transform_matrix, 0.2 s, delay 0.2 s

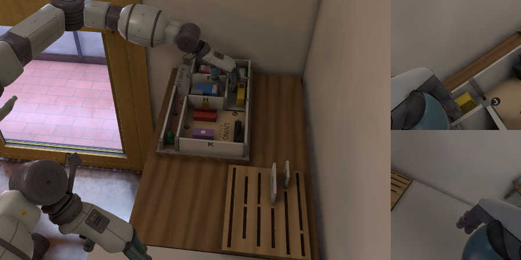R 651 -74 250, 0 -1 -100, 100 -5 0, 119, tips 21 -14 152, 30 130 154, 6 130 155. L 656 798 65, 16 5 -99, -97 -19 -17, 3, tips 21 -45 153, 30 -69 154, 6 -69 154. Base. Camera 947 -425 1042, -23 68 -70, 95 33 0
right matrix: 0.052 0.999 0.004 0.651 0.999 -0.052 -0.006 -0.074 -0.006 0.005 -1.000 0.250; gripper: 0.119; thumb: 0.021 -0.014 0.152; index: 0.030 0.130 0.154; middle: 0.006 0.130 0.155
left matrix: 0.195 -0.967 0.162 0.656 -0.981 -0.190 0.046 0.798 -0.014 -0.168 -0.986 0.065; gripper: 0.003; thumb: 0.021 -0.045 0.153; index: 0.030 -0.069 0.154; middle: 0.006 -0.069 0.154
base: 0.000 0.000 0.000

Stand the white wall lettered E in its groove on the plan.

left matrix: 0.195 -0.967 0.161 0.657 -0.981 -0.190 0.047 0.797 -0.015 -0.167 -0.986 0.072; gripper: 0.007; thumb: 0.021 -0.043 0.152; index: 0.030 -0.072 0.154; middle: 0.005 -0.071 0.154
